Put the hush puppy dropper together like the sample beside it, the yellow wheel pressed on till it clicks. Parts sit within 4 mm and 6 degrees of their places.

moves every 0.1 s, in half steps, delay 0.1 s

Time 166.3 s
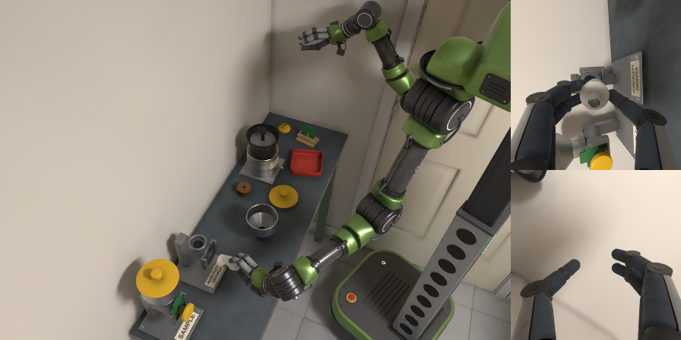C548 R546713593404528492480417447045t500468646i512531646m488531646e649746560 L490803422429529564516595475030t500524644i512477646m488476646e596758441

L473504522501498502500i500525490m500526489
L461506530
L459506531501498502500
L466504525501498502500
L474498518
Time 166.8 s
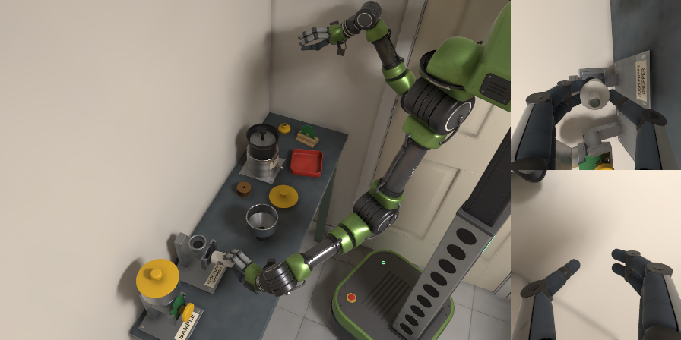C548 R546713593404528492480417447045t500468646i512531646m488531646e649746560 L484805426428528564515596475030t500524644i512477646m488476646e594757441

L486492510501498504500
L493486506504500505500
L499494502507500517500
L499506502512500526500
L496516501513500532500
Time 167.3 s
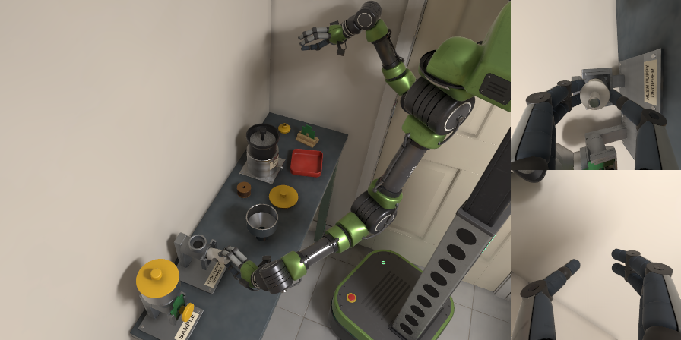C548 R546713593404528492480417447045t500468646i512531646m488531646e649746560 L481804428427523564511597477030t500524644i512477646m488476646e592757441

L490520503513500532500
L487518506510500528500
L484514509509500522500
L488508508
hold
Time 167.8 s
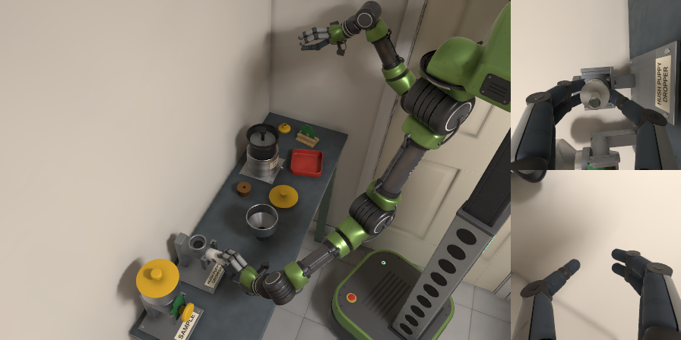C548 R546713593404528492480417447045t500468646i512531646m488531646e649746560 L479808429424505565493599485030t500524644i512477646m488476646e590756439

hold
hold
L504498499
hold
hold
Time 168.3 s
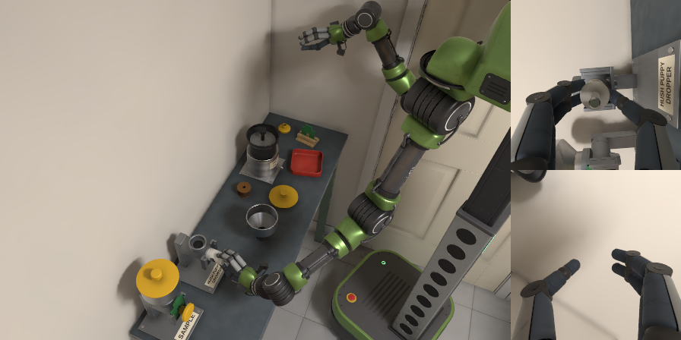C548 R546713593404528492480417447045t500468646i512531646m488531646e649746560 L479808429424503565491599486030t500524644i512477646m488476646e589755439

L493498504501498502500
L484500509
L475500514501498504500
L473500514t500479493i500519494m500520493
L480500510t500493498i500507498m500507498
Lt500501500i500499500m500499500
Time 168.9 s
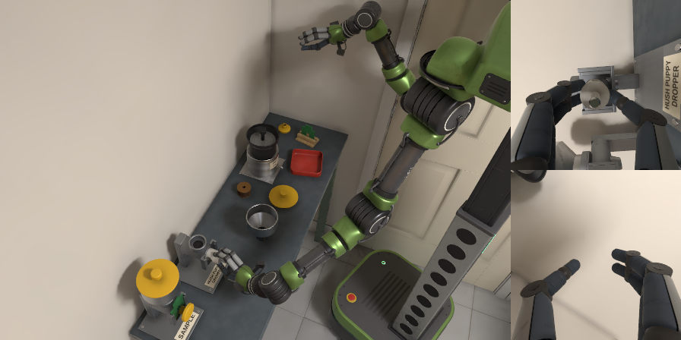C548 R546713593404528492480417447045t500468646i512531646m488531646e649746560 L475808431424502565490599486031t500524644i512477646m488476646e587754438

Lt500502500i500498500m500498500
L502498501t500502500i500497500m500497500
Lt500503500i500496500m500496500
Lt500509500i500490500m500491500
Li500492500
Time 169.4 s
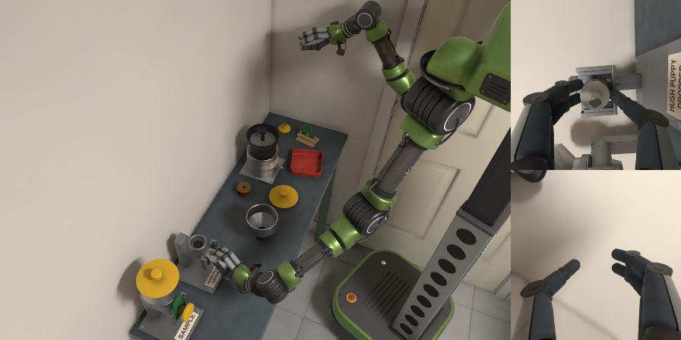C548 R546713593404528492480417447045t500468646i512531646m488531646e649746560 L473808431424501564490598486038t500528645i512473646m488472646e585754438

Lm500495500
hold
L508498498t500501500
L526498490t500500501
L548498480
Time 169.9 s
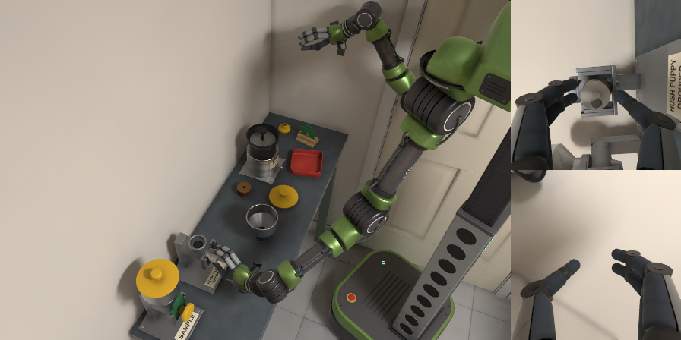C548 R546713593404528492480417447045t500468646i512531646m488531646e649746560 L474808431424501564490599486053t500536645i512466646m488466646e585754438

L567498472
L573494470
L557478481
L535460492
L517446501
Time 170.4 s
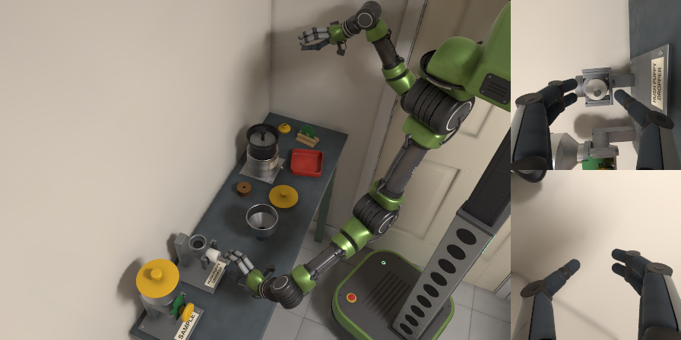C548 R547713593404528492480417447045t500468646i512531646m488531646e649746560 L485807427424502564490598486053t500536646i512466646m488466646e593757440

L507444508
L491456511
L476472517
L463486517
L458494519
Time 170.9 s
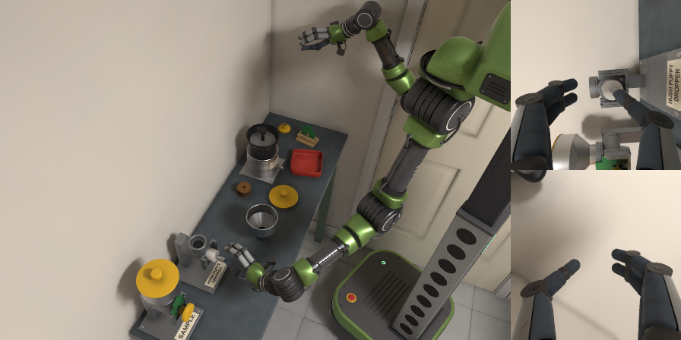C548 R546713593404528492480417447045t500468646i512531646m488531646e648746560 L483799429424502564490599486053t500536646i512466646m488466646e597758443

L461496518
L469496515
hold
hold
hold
